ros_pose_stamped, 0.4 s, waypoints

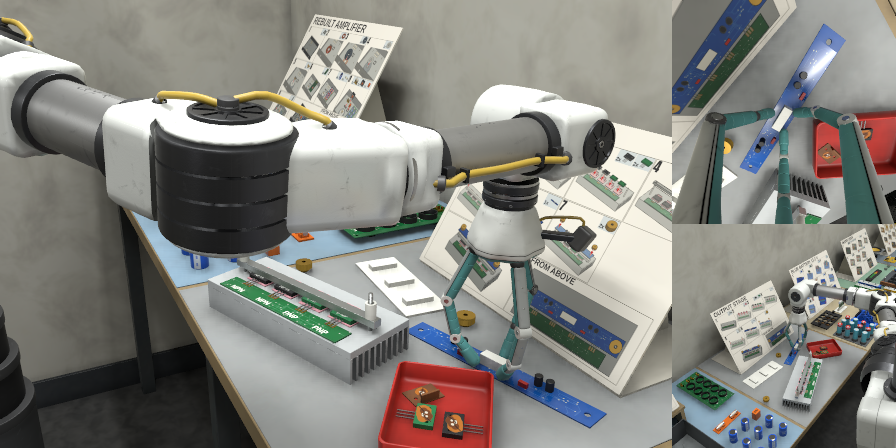R 509 -556 795, 0 0 -100, -100 -10 0, 32, tips 0 -23 199, 20 11 200, -19 11 199. Base. Camera -59 -1003 1246, 55 75 -36, 80 -59 0
pose: {position: {x: 0.5086, y: -0.5559, z: 0.7948}, orientation: {x: 0.740, y: -0.672, z: 0.000, w: 0.002}}
gripper: {position: 0.0322}
thumb: {thumb_x: 0.0000, thumb_y: -0.0226, thumb_z: 0.1992}
index: {index_x: 0.0196, index_y: 0.0112, index_z: 0.1996}
middle: {middle_x: -0.0195, middle_y: 0.0110, middle_z: 0.1994}
base: {forward: 0.0000, left: 0.0000, turn_left: 0.000}

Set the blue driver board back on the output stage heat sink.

pose: {position: {x: 0.5089, y: -0.5557, z: 0.7940}, orientation: {x: 0.740, y: -0.672, z: 0.000, w: 0.002}}
gripper: {position: 0.0202}
thumb: {thumb_x: 0.0000, thumb_y: -0.0174, thumb_z: 0.1991}
index: {index_x: 0.0146, index_y: 0.0082, index_z: 0.1996}
middle: {middle_x: -0.0155, middle_y: 0.0090, middle_z: 0.1995}
base: {forward: 0.0000, left: -0.0001, turn_left: 0.000}
